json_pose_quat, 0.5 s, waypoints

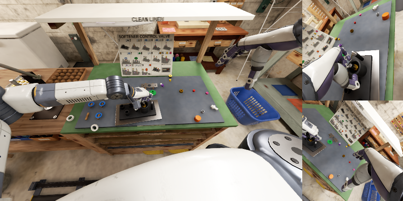R 290 -346 1195, 0 0 -100, 100 0 0, 96, tips 15 -12 123, 21 106 124, 4 106 125, -13 107 122, -28 104 102. L 442 -82 931, -2 -2 -100, -42 91 -1, 31, tips 15 -15 107, 16 -79 107, 6 -43 72, -10 -40 64, -22 -40 57. Base. Head -18 53. Camera 121 -23 1394, 58 -19 -79, -31 -95 0
{"right": {"position": [0.290, -0.346, 1.195], "rotation": [0.000, -0.707, -0.707, 0.000], "gripper": 0.096, "thumb": [0.015, -0.012, 0.123], "index": [0.021, 0.106, 0.124], "middle": [0.004, 0.106, 0.125], "ring": [-0.013, 0.107, 0.122], "little": [-0.028, 0.104, 0.102]}, "left": {"position": [0.442, -0.082, 0.931], "rotation": [0.010, 0.216, -0.976, 0.009], "gripper": 0.031, "thumb": [0.015, -0.015, 0.107], "index": [0.016, -0.079, 0.107], "middle": [0.006, -0.043, 0.072], "ring": [-0.010, -0.040, 0.064], "little": [-0.022, -0.040, 0.057]}, "base": [0.000, 0.000, 0.000], "head": [-0.311, 0.918]}

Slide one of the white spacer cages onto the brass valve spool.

{"left": {"position": [0.443, -0.079, 0.952], "rotation": [0.009, 0.220, -0.975, 0.010], "gripper": 0.029, "thumb": [0.016, -0.016, 0.107], "index": [0.016, -0.078, 0.107], "middle": [0.006, -0.043, 0.074], "ring": [-0.010, -0.040, 0.066], "little": [-0.021, -0.039, 0.060]}}
